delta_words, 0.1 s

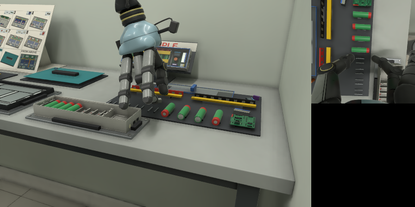R 9 205 653, 33 93 -13, -35 0 -94, 49, tips 0 -37 176, 30 125 157, 0 35 178, -30 125 157. Base. Camera 269, 1 34 94, 100 -2 0

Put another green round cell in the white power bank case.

R right 24 down 9 tipnear 1 tipright 3 open 1t500500500i500500500m500500500r500500500 B500500500
